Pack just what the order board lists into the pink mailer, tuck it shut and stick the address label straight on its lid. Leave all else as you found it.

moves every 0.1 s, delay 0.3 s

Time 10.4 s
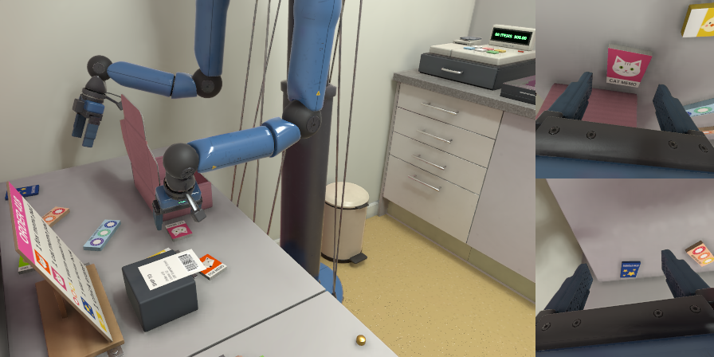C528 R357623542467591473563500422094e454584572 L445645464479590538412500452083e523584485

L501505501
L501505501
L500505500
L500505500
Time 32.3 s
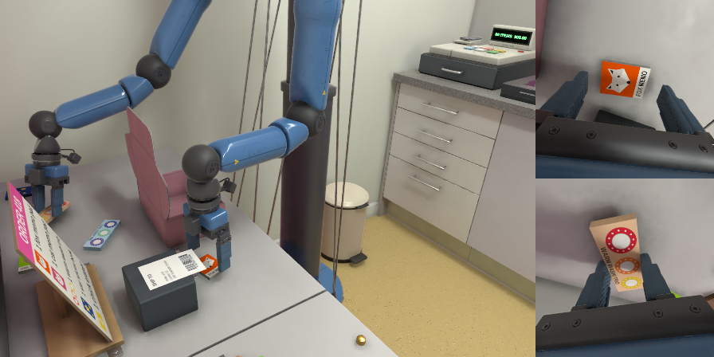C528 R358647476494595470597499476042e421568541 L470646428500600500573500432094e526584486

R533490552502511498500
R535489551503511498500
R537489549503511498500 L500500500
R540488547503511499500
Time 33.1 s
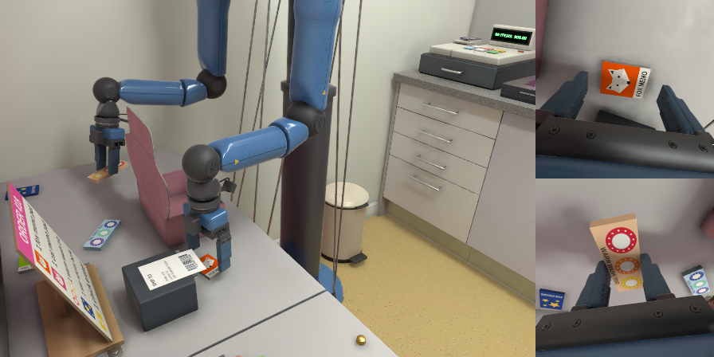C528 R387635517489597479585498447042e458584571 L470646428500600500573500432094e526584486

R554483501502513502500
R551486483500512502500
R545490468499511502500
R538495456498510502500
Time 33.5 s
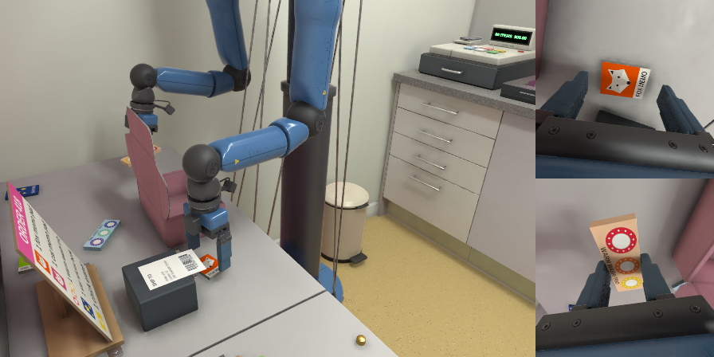C528 R409628527485598486574502432042e477582585 L470646429500600500573500432094e526584486

R532500448497509502500
R526506445496508502500
R522512445496508502500
R516517456496506501500
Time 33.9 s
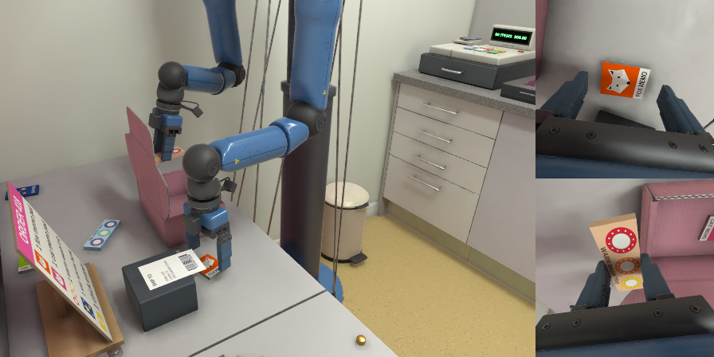C528 R428624513478597487561503421042e471582594 L470646429500600500573500432094e526584486

R510520470497504501500
R505528484
R503536494
R501537499499500499500
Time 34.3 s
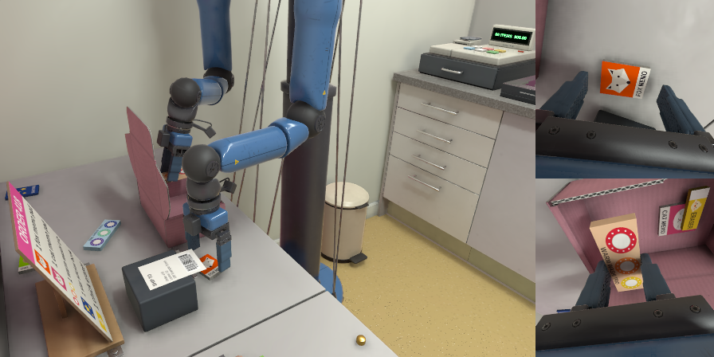C528 R436630492474595485552501415042e463584580 L470646428500600500573500432094e526584486

R500533500
R500524499
R501515500
R501507500
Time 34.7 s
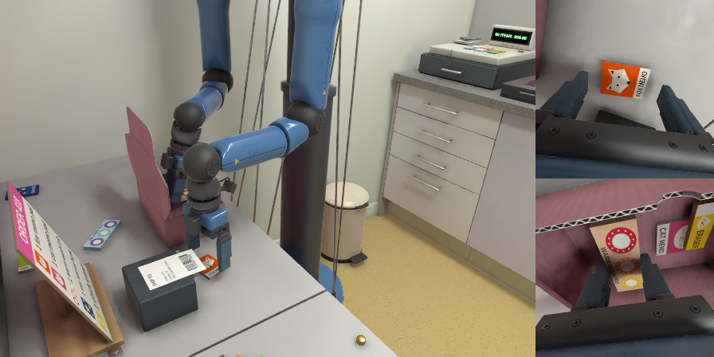C528 R436645489474595485551501414042e462584577 L470646429500600500573500432094e526584486

hold
hold
R500499500500500500516 L499508500500499500500
L498515500500498500500
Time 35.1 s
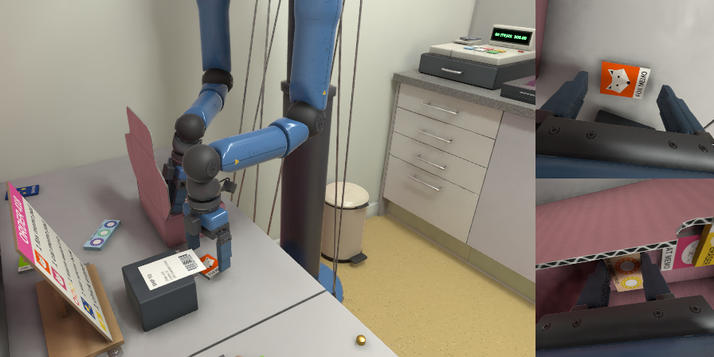C528 R437651489474595485551500414042e462584577 L470646428500600500573500432094e526584486

L498515500
L499510500
L500505500
hold
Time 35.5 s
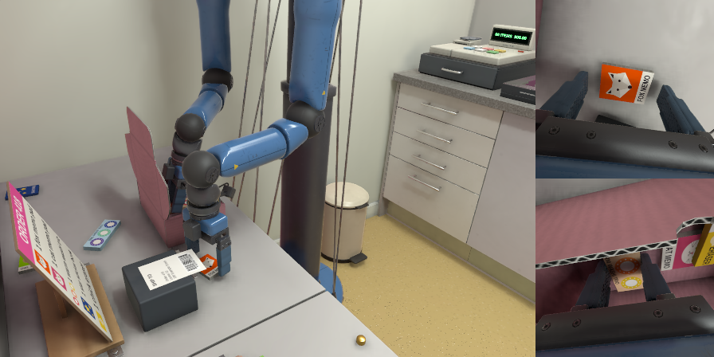C528 R437651489474595485551500414042e462584577 L469651429500600500575500433094e525584485

hold
hold
hold
R500489500500500500528 L500500500500500500467
R500477500
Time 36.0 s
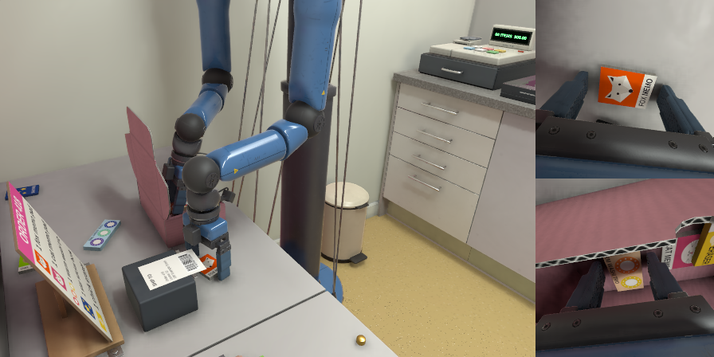C528 R437651489474595485551500414058e462584577 L469653428500600500575500433094e525584485

R500466500
R499459501
R497461505499500500500
R493465509498499499500
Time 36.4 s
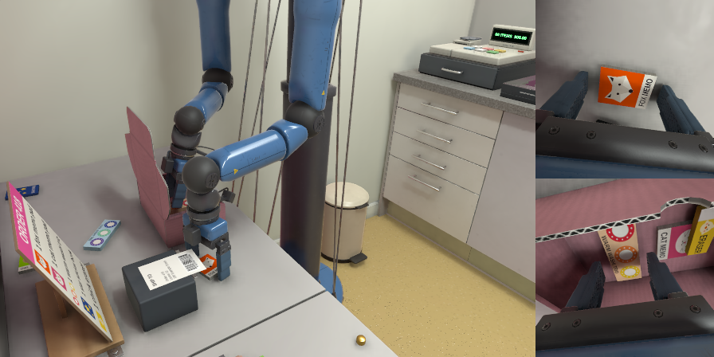C528 R437644489474595484551500414063e462584577 L469653428500600500575500433092e525584485

R486463518497499498500
R480458525495499498500
R475458529494498498500 L500500501500500500493
R471459530493498497500 L500499501500500500504
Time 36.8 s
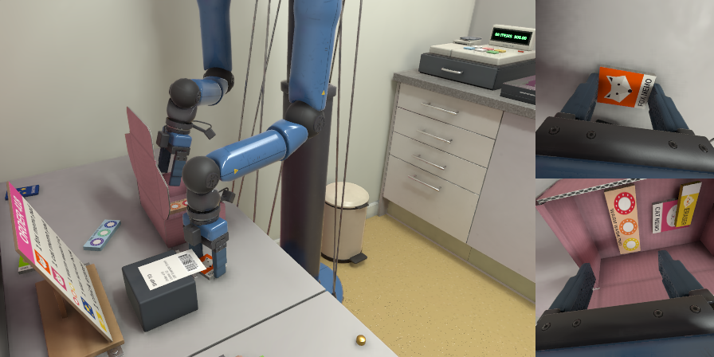C528 R434627492475595482552497415086e463584580 L469653428500600500575500433067e525584485

R466462530493498497500 L500494500
R462466528494498498500 L500486500
R455471525495499498500 L501476506501503501500
R449478521495500499500 L501467513501507501500
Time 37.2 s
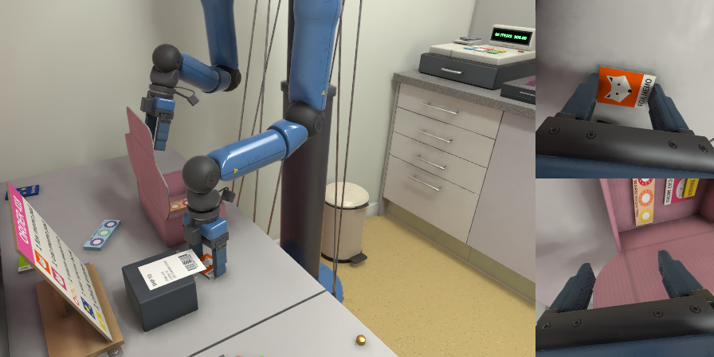C528 R423608505480594471554486417086e468583587 L469652429500600500575500433067e525584485

R444489514496501500500 L500459525501512501500
R441500508498502500500 L497456537502517501500
R440510503500503501500 L490461546502520500500
R441517498501504503500 L481470550501521499500
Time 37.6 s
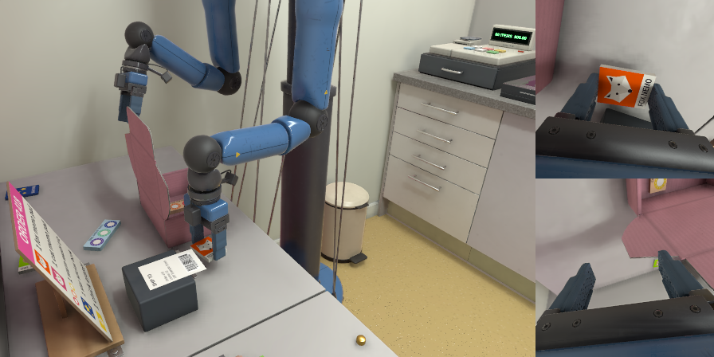C528 R403597515483591463555478420086e469584579 L470640433499600500570501428067e527584487

R443523494502504504500 L474484552501520499500
R445528492503504504500 L469497553501519498500
R445531493504504505500 L466506553500518498500
R446532493504504505500 L466511553500518499500
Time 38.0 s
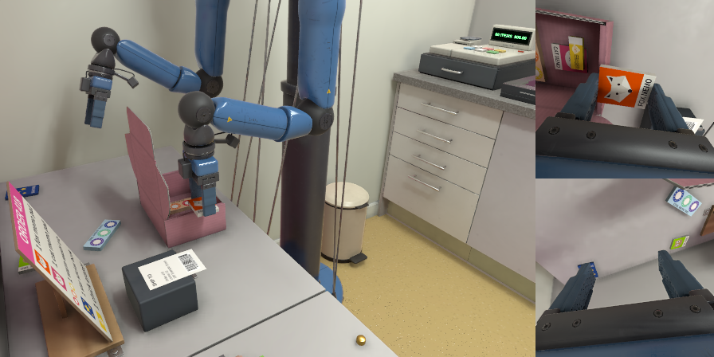C528 R377602516480591464552478417086e455584570 L464625453499600502545502411067e532584491

R447532494504505505500 L468515554500518501500
R447533496504505505500 L471518553500517501500
R448533498504505505500 L479524542500513501500
R449533499504505506500 L486529529501509502500
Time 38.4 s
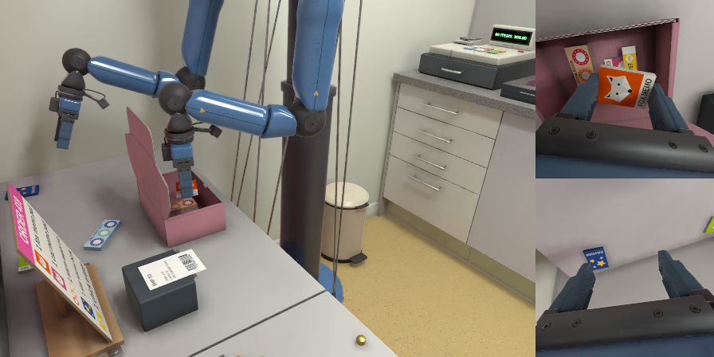C528 R354615513473591470549486414086e442582564 L450628476502600500519500402067e527584489

R451534500504504506500 L494532515
R455534501504503505500 L498532504
R466534502503503503500 L500526500
R479532502502502502500 L500516500
